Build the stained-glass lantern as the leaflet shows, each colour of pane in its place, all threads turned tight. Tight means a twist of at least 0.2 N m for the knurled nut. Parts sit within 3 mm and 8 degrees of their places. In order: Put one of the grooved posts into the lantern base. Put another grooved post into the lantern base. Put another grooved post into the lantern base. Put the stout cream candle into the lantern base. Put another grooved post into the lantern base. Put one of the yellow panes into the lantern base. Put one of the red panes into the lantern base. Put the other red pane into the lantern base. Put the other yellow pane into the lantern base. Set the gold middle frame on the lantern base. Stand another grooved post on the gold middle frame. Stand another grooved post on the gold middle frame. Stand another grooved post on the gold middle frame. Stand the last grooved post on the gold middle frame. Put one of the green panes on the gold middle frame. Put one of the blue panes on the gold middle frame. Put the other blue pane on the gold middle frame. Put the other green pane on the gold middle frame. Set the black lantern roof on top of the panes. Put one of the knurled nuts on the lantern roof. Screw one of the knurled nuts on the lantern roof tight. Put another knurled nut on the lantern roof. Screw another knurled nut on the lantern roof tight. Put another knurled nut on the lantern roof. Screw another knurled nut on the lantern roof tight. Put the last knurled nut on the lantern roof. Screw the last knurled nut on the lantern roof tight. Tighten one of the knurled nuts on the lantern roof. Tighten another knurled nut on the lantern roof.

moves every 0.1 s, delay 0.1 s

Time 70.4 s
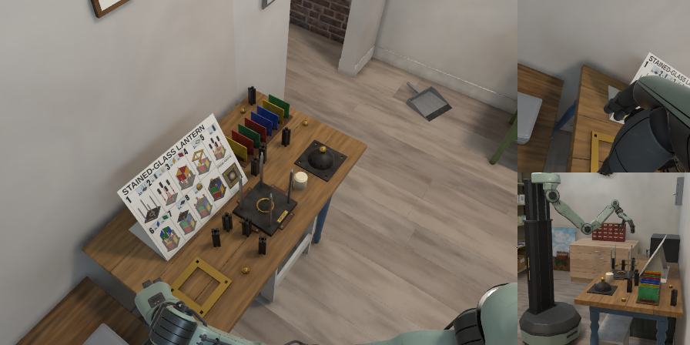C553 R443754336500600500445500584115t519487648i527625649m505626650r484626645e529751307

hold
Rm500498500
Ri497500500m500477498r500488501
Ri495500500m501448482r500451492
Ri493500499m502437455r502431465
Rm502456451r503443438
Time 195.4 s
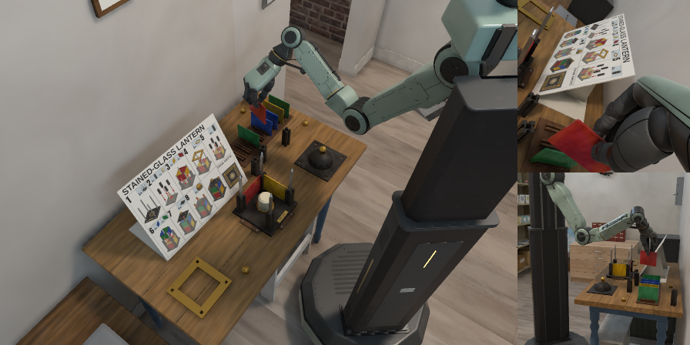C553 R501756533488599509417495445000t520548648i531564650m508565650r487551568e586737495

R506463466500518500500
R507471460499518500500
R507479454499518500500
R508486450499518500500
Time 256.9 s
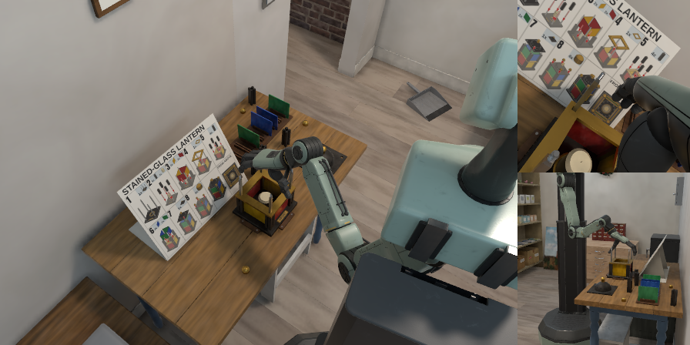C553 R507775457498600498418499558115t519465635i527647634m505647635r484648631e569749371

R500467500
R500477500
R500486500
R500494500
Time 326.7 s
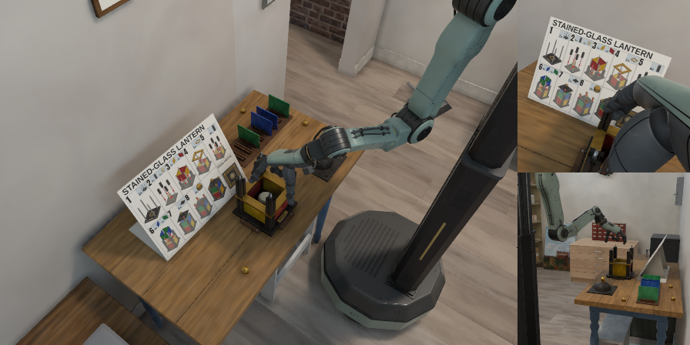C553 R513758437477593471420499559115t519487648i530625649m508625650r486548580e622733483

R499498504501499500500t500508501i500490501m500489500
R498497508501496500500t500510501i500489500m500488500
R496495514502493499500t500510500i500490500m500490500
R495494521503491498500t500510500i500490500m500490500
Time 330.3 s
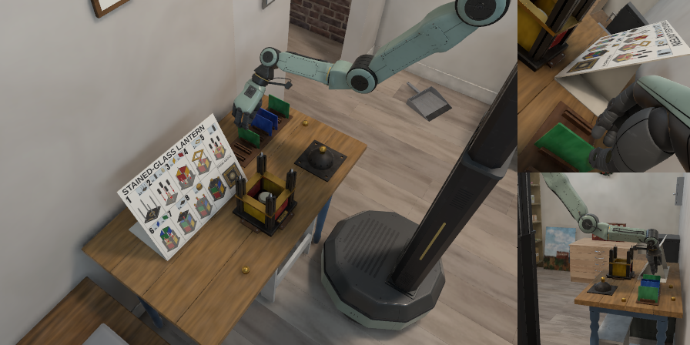C553 R491788536486599503441494420012t520541649i531572650m508572650r487549580e587716522

hold
R500500500
hold
R500500500
R501502499
R502506496
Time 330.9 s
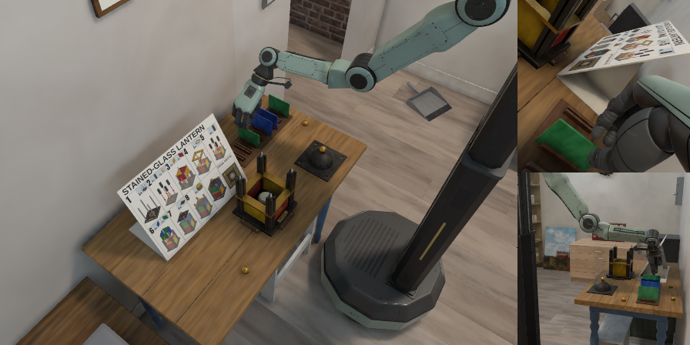C553 R491788537486599504442495419012t520541649i531572650m508572650r487549580e586715522

R504512494
R505517493
R503517495
R501513498
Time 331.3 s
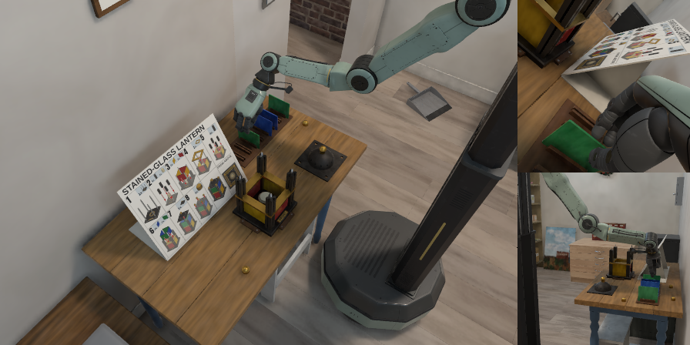C553 R492793534486599504441495419012t520541649i531572650m508572650r487549580e587716521

R500507500
hold
hold
Rt500501500i500499500m500499500
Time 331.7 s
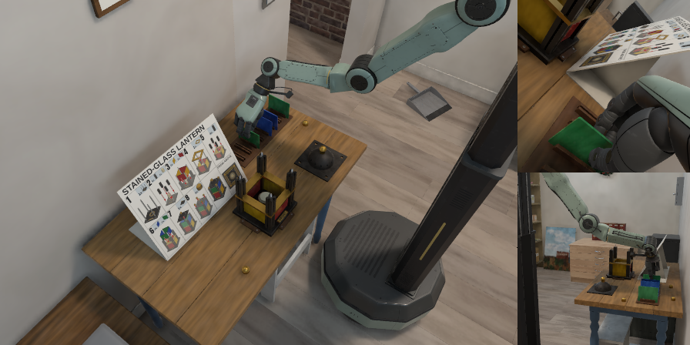C553 R492797534486599504442495419012t520541649i531572650m508572650r487549580e587716521

Rt500505500i500496500m500496500
R500501500m500496500
Rt500504500i500496500m500495500
Rt500504500i500496500m500495500
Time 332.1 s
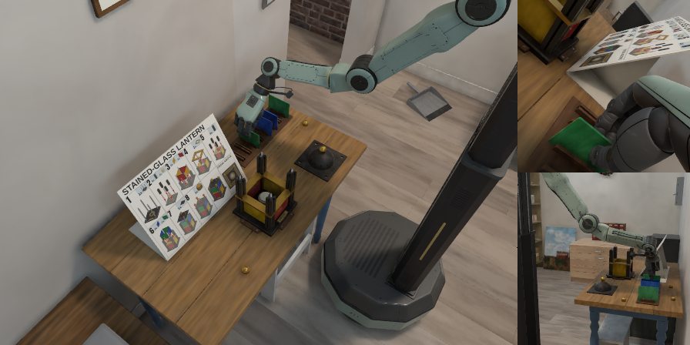C553 R492797534486599504441495419006t520544649i531569650m508569650r487549580e587716521

Rt500504500i500496500m500495500
Rt500499500i500495500m500501500
Rt500507498i499498499m500497498r500500499
Rt501514495i499496498m499494497r500500496
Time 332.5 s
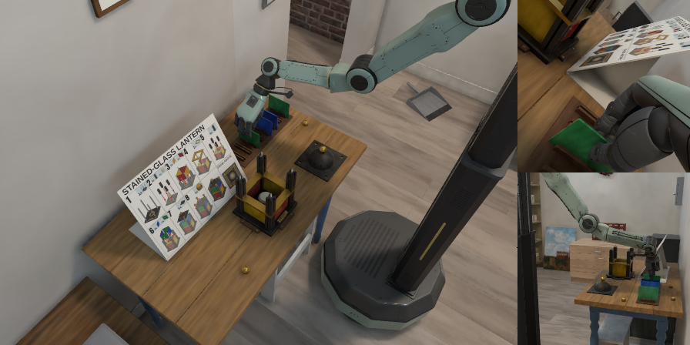C553 R492797534486599504442495419001t520545649i531565650m508566650r487549580e587716521

Rt502521492i498494496m499491496
Rt502518493i498492497r500500496
Rt502518493i498491497r500500497
Rr500500497
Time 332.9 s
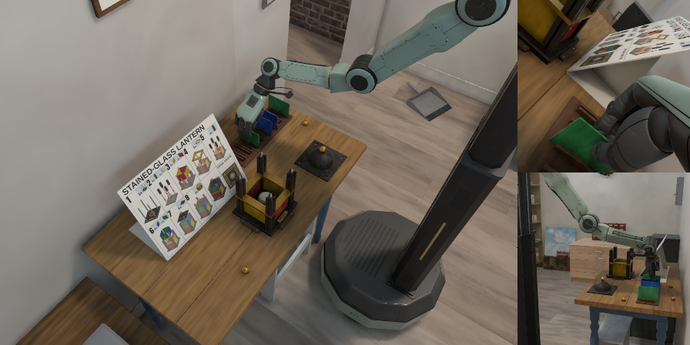C553 R492797534486599504442495419000t520548648i530565649m508565649r487549575e587716521

Rr500500497
Rr500501497
R500498500r500501497
R500494500
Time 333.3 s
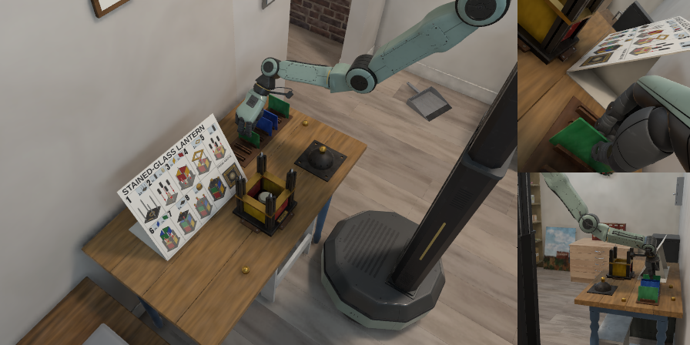C553 R492797534486599504442495419000t520548648i530565650m508565649r487549571e587716521

R501489498r499501498
R501484493500504500500
R500481486500508500500
R501480478500512500500r500501499
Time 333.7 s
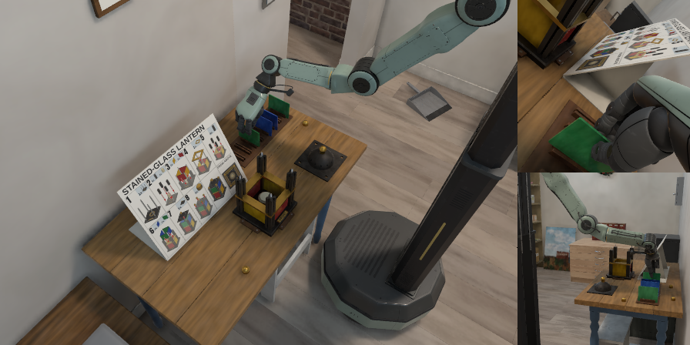C553 R492792533486599504439495421000t520548648i530565650m508565649r486550569e590718519

R502480474500516500500
R502479472500517501500
R501477473500517501500
R501476473499518500500
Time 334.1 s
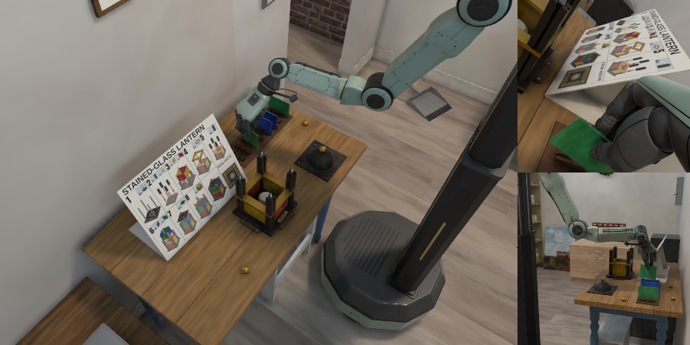C553 R493783522487599508423495436000t520548648i530565650m508565649r486551568e600726509

R501476474499518500500
R501476475500517500500
R501475475500517500500
R501474474500518501500
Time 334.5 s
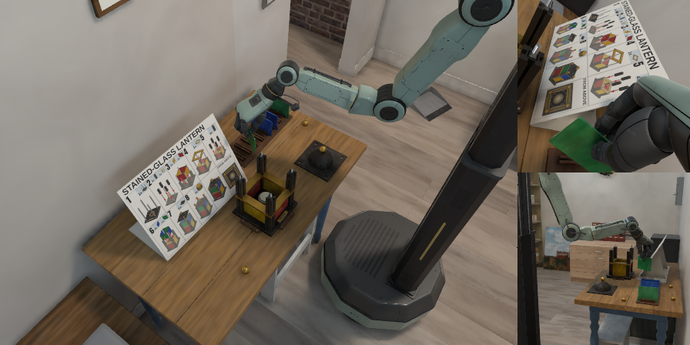C553 R494772511489599510409494459000t520548648i530565650m508565649r486551568e608729501

R501475475500517500500
R501475475500517500500
R500475475500518500500
R500475475500518500500
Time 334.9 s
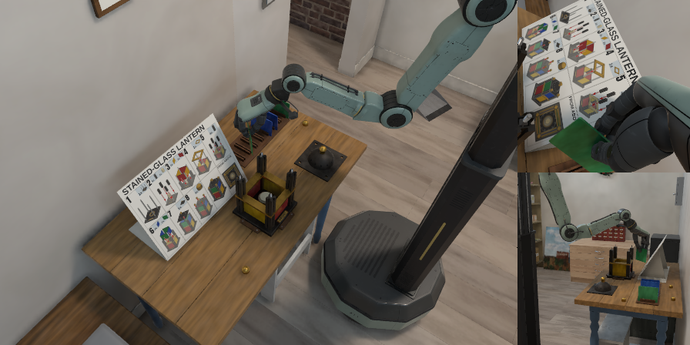C553 R494761499492599513401494485000t520548648i530565650m508565649r486551568e610730496

R500474474500517500500
R501474474500517500500
R501475475500517500500
R501477475500517500500
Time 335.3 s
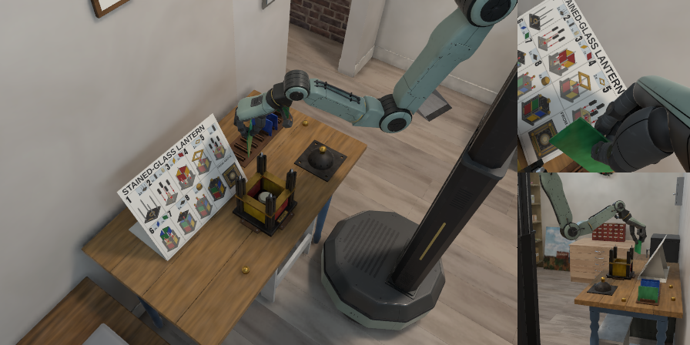C553 R495749488495599515401493513000t520548648i530565650m508565649r486551568e606729490

R501481474500518500500
R500488473500517499500
R500495473500517499500
R500501475500516500500
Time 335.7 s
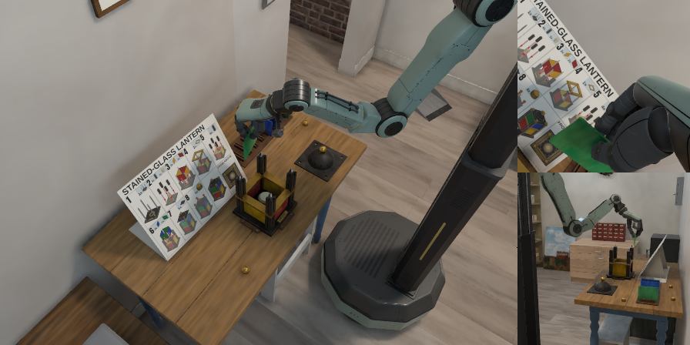C553 R496741477498599515408492539000t520548648i530565650m508565649r486551568e599726482

R501505477500513500500
R501505484500509500500
R501504491500505499500
R500502496500503499500
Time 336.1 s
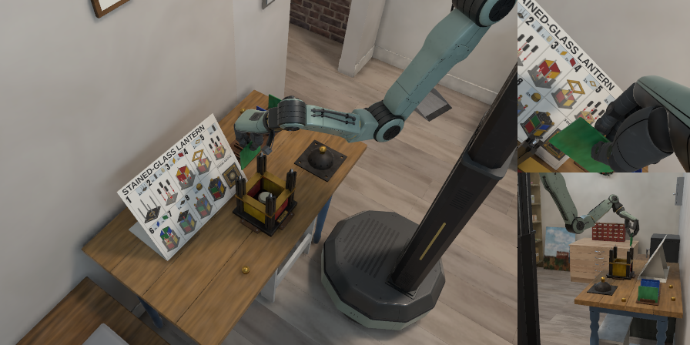C553 R496743467501599515418492557000t520548648i530565650m508565649r486551568e595723475

hold
hold
hold
R501501500500499501500
